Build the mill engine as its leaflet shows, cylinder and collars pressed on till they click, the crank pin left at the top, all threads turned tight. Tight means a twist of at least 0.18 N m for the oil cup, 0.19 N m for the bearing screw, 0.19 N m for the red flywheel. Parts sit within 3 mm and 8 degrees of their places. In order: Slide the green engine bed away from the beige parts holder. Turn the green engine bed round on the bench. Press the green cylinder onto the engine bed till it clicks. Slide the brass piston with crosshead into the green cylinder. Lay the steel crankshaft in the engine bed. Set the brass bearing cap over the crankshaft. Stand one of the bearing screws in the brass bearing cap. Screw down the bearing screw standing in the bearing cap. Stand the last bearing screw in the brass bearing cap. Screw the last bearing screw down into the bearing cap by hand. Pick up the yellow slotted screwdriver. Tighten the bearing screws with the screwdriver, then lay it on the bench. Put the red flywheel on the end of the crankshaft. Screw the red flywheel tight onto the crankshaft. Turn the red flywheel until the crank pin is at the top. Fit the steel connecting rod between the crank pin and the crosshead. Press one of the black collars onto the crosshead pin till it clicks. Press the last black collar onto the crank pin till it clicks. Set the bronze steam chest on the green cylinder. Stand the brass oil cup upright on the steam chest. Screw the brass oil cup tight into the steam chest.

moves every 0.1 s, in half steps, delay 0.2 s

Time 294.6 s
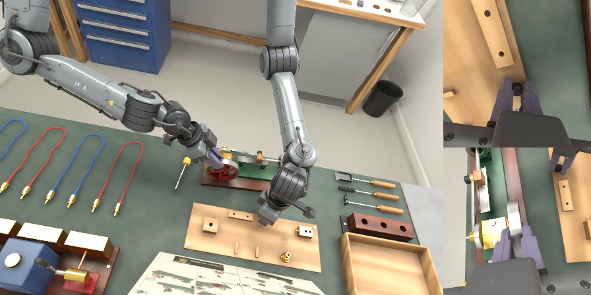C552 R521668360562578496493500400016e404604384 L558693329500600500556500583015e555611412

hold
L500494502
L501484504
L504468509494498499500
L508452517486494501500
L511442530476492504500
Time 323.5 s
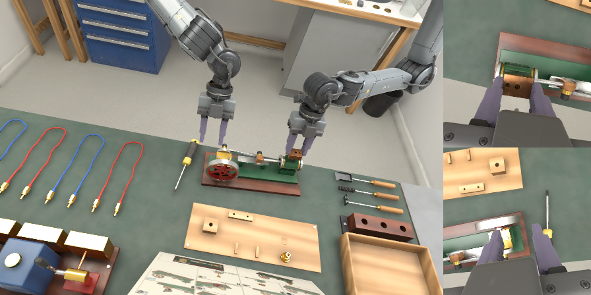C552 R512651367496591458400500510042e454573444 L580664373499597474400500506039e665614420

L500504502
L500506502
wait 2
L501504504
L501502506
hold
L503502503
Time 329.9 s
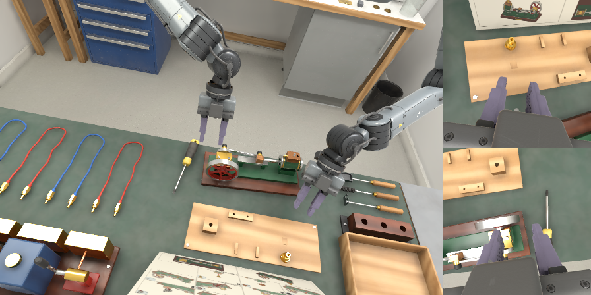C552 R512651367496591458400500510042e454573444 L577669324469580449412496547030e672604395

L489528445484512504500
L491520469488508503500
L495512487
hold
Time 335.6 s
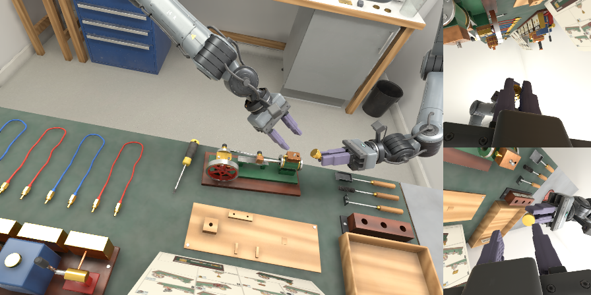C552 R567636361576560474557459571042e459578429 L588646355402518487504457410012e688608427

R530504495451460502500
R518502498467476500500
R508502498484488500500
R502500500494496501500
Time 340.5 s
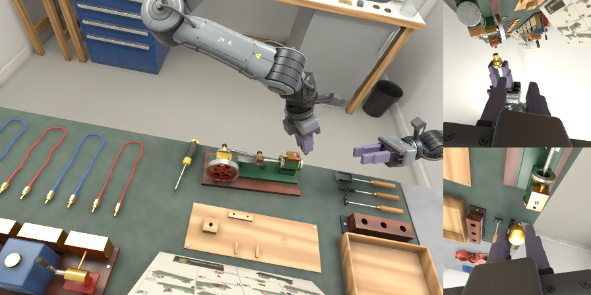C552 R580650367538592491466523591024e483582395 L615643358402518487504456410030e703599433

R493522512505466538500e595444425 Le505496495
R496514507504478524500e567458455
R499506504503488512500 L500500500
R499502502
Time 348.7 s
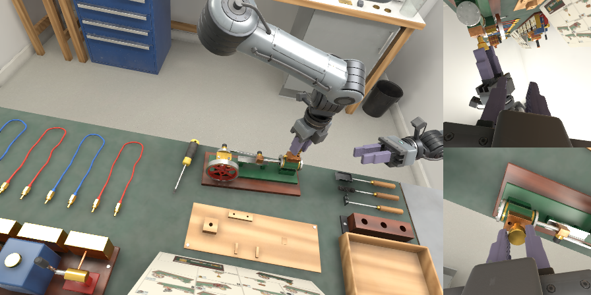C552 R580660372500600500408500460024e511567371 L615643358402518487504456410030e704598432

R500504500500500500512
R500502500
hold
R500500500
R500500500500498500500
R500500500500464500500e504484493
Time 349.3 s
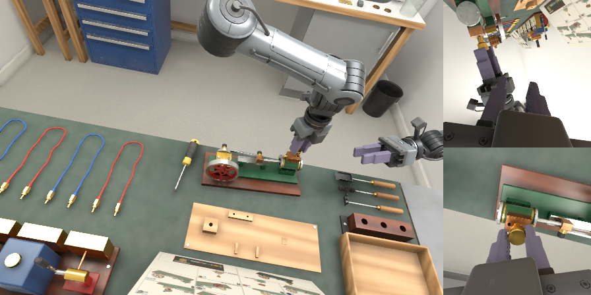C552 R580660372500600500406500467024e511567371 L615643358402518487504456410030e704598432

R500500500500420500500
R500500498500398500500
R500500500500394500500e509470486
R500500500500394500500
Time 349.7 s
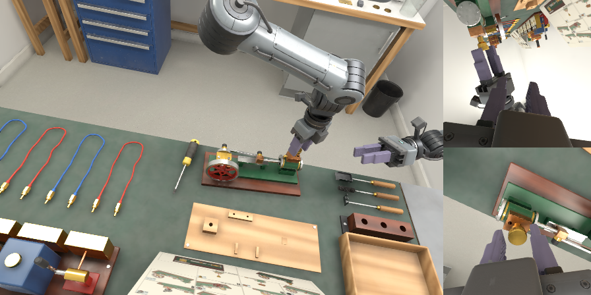C552 R580660372500600500419500441036e512565370 L615642358402518487504456410030e704598432

R500500500500394500500
R500500502500394500500e515468486
R500500500500392500500
R500500500500392500500
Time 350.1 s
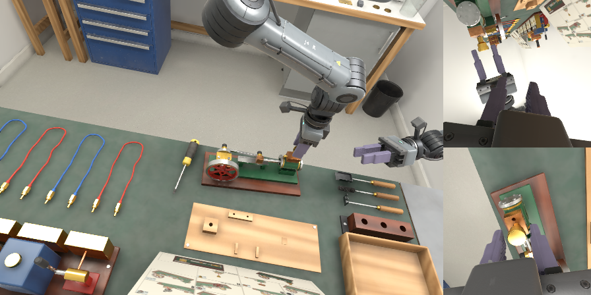C552 R580660372500600500487500401036e514559367 L615643358402518487504456410030e704598432

R500500500500394500500e522466489
R500500500500394500500
R500498498500394500500
R500498500500392500500e522462490
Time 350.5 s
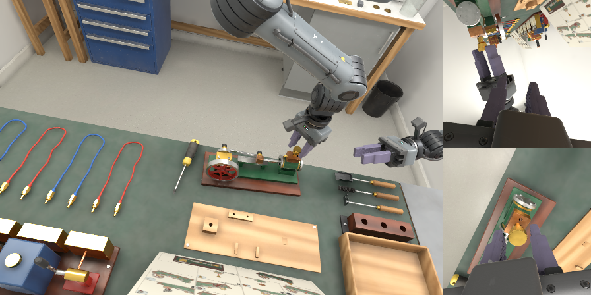C552 R580660372500600500563500422036e518551365 L615643358402518487504456410030e704598432

R502500500500392500500
R502500500500394500500e517480496
R500500500500394500500e508490498
R498500500500394500500e500500500
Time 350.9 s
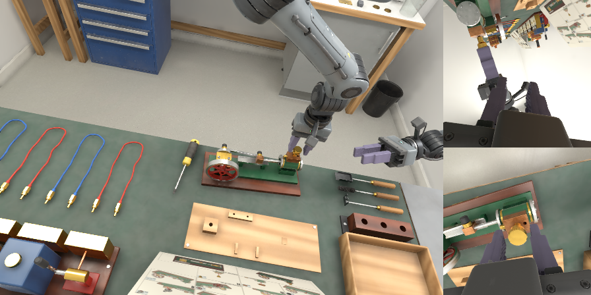C552 R580660372500600500600500493036e523543363 L615643358402518487504456410030e704598432

R500500500500394500500e500500500
R500500500500392500500e502496500
R500500500500392500500e498502500
R500500500500392500500e500500500
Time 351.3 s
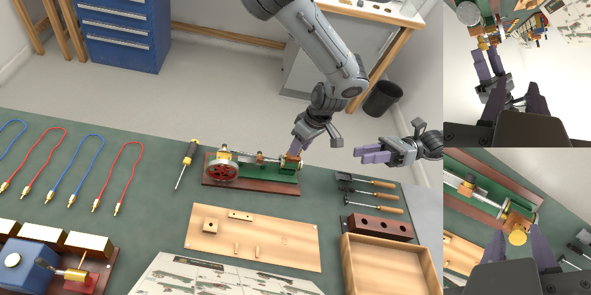C552 R580660372500600500574500567036e524542362 L615643358402518487504456410030e704598432

R500500500500394500500e500500500
R502500500500394500500e500500500
R500500500500394500464e500500500
R500500500500392500500e498502500
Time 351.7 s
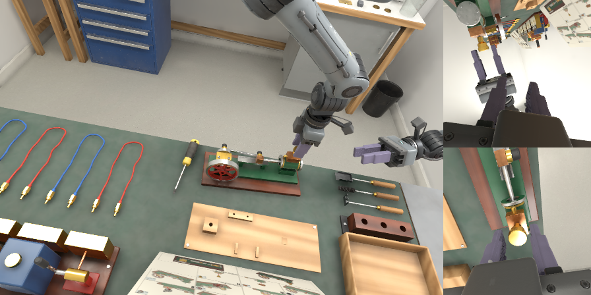C552 R580660372500600500502500600036e524542362 L615643358402518487504456410030e704598432

R500500500500396500500e502496500
R500500500500430500500
R500500500500472500500
R500502500
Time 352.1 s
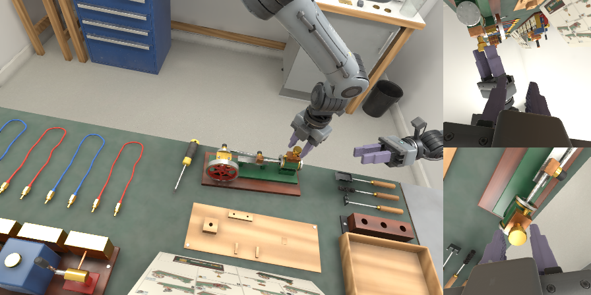C552 R580660372500600500430500571030e524542362 L615643358402518487504456410030e704598432

R500504500500502500500
R500504500500536500500
R500504500500580500500
R500504500500604500500
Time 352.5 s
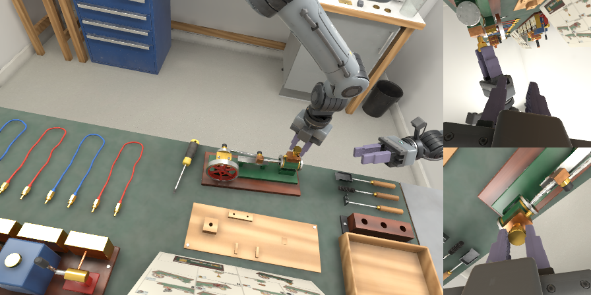C552 R580660372500600500421500562025e525541362 L615643358402518487504456410030e704598432

R500504500500610500500
R500504500500610500500
R500504500500608500500
R500504500500608500500
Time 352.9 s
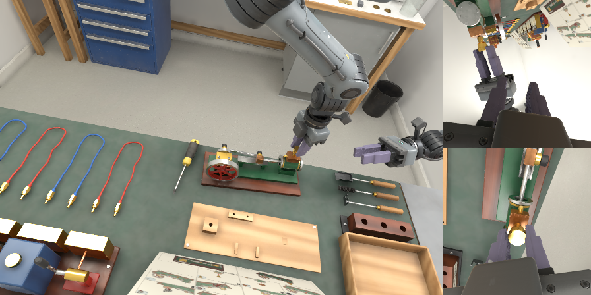C552 R580660372500600499479500598025e520548364 L615643358402518487504456410030e704598432

R500504500500610500500
R500504500500610500500e486532512
R500504500500610498500e490520509
R500504500500610498500
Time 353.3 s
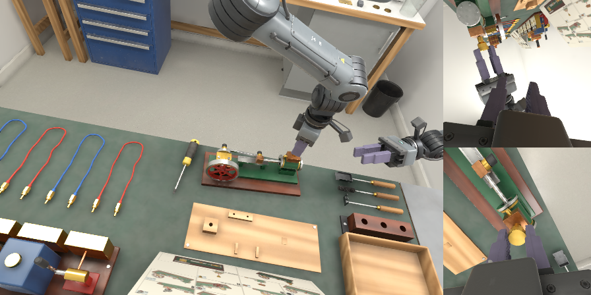C552 R580660372499600500556500583025e516556366 L615643358402518487504456410030e704598432

R500504500500610500500
R500504500500610500500
R500504500500608500500e489528513
R500504500500608500500e493514506
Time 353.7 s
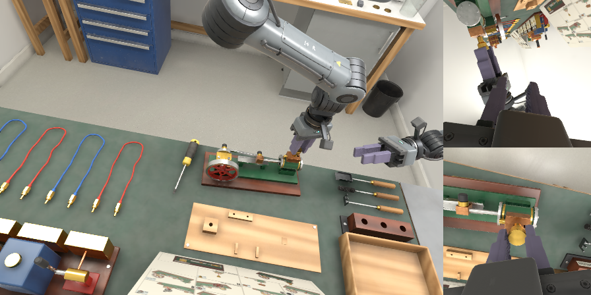C552 R580660372500600500599500516025e513561368 L615643358402518487504456410030e704598432

R500504500500610500500e500498498
R500504500500610500500e498500500
R500504500500610500500e500498500
R500504500500610500500e499504502
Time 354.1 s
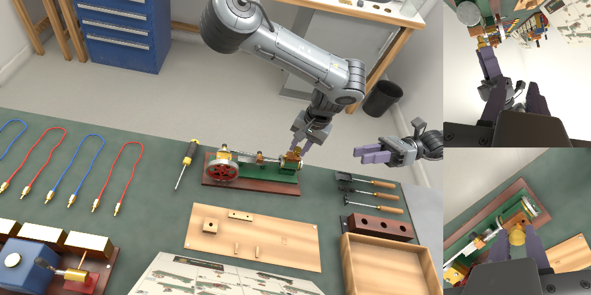C552 R580660372500600500579500439025e512564369 L615643358402518487504456410030e704598432

R500504500500608500500e500500500
R500504500500610500500e496502501
R500506500500610500500e502500500
R500506500500608500500e499506502
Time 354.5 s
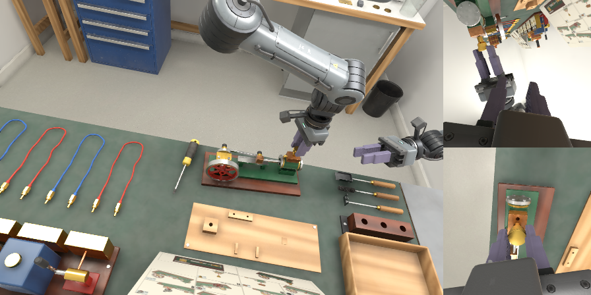C552 R580660372500600500511500401025e512564370 L615643358402518487504456410030e704598432

R500506500500608500500e499504502
R500506500500610500500e499506502
R500506500500608500500
R500506500500574500500
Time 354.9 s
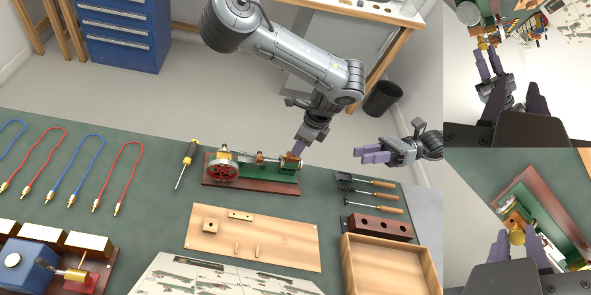C552 R580660372500600500435500424025e512564370 L615643358402518487504456410030e704598432

hold
hold
hold
R500504500500502500512
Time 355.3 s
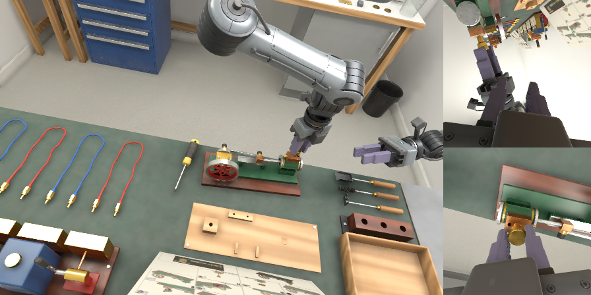C552 R580660372500600500406500466025e511566371 L615643358402518487504456410030e704598432

R500502500
hold
hold
R500500500500484500500
R500498500500444500500e506480490
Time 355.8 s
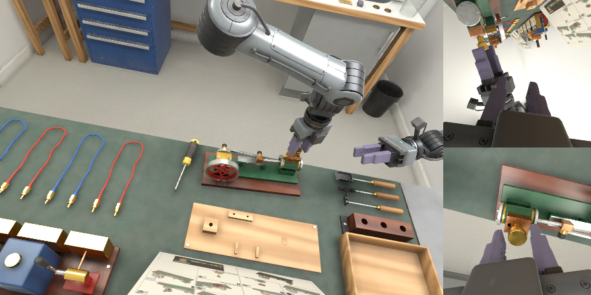C552 R580660372500600500406500467037e511567371 L615643358402518487504456410030e704598432

R500500500500408500500
R500500498498394500500
R500500500500394500500e513468485
R500500502500394500500
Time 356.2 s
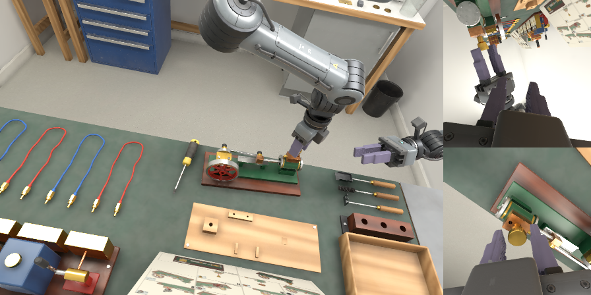C552 R580661372500600500432500426037e512563369 L615643358402518487504456410030e704598432

R500500500500394500500
R500500500500394500500e518468488
R500500500500392500500
R500500500500394500500
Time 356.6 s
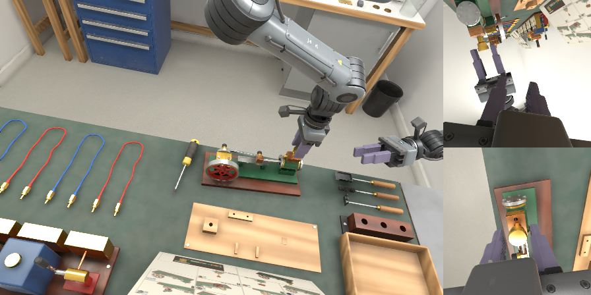C552 R580660372500600500496500400037e515557367 L615643358402518487504456410030e704598432

R500500500500394500500e522464489
R500498500500394500500
R500498500500392500500
R500500500500394500500e525464492
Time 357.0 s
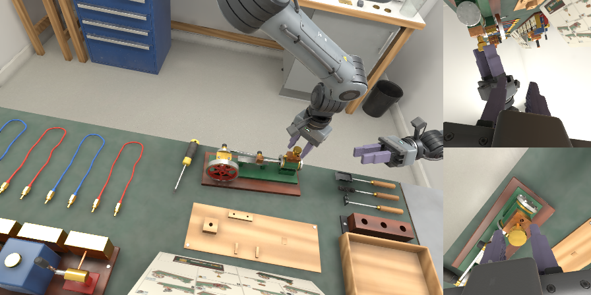C552 R580660372500600500577500436037e519549364 L615643358402518487504456410030e704598432

R500500500500394500500e516480496
R500500500500394500500e504494499
R500500500500394500500e500500500
R500500500500394500500e500500500
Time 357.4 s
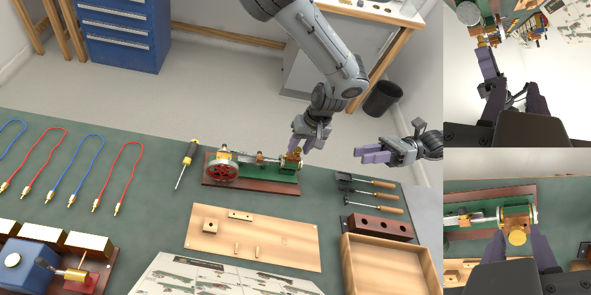C552 R580660372500600500599500512037e524543362 L615642358402518487504456410030e704598432

R500500500500394500500e502498500
R500500500500394500500e500500500
R500500500500394500500e502498500
R500500500500392500500e500500500
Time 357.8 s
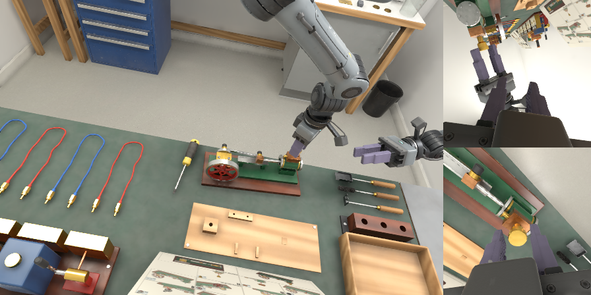C552 R580660372500600500560500580037e524543362 L615643358402518487504456410030e704598432

R500500500500392500500e498502500
R500500500500394500500e500498500
R500500500500394500464e506490499
R502500500500394500500e500500500
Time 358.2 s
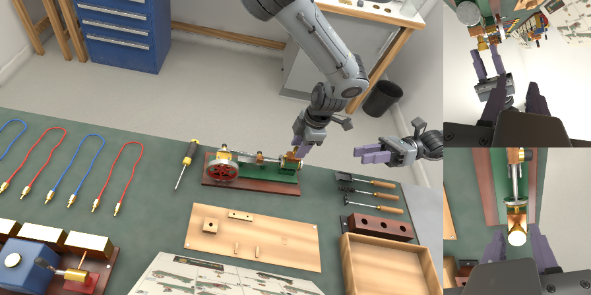C552 R580660372500600500483500599037e524543362 L615643358402518487504456410030e704598432

R500500500500410500500
R498500500500452500500
R500500498
R500502500
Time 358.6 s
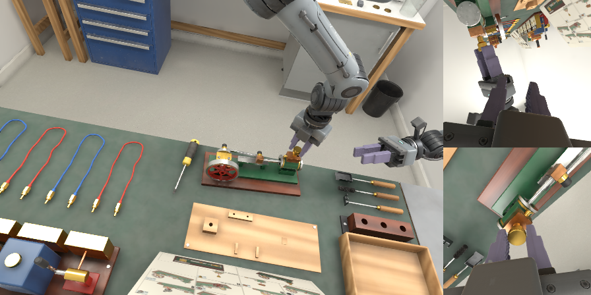C552 R580660372500600500424501565025e525542362 L615643358402518487504456410030e704598432

R500504500500518502500
R500504500500558500500
R500504500500592500500
R500504500500606500500
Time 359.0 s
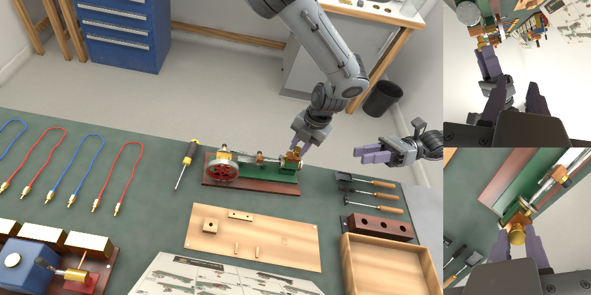C552 R580660372500600500430500571024e525541362 L615643358402518487504456410030e704598432

R500504500500608500500
R500504500500608500500
R500504500500608498500
R500504500500610498500
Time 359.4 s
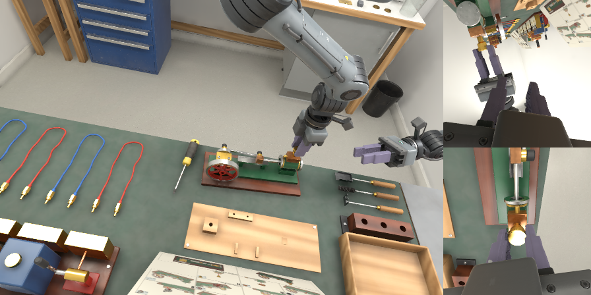C552 R580660372499600500499500600024e520549364 L615643358402518487504456410030e704598432

R500504500500610500500
R498504500500608500500e490522509
R500504500500608500500
R500504500500608500500
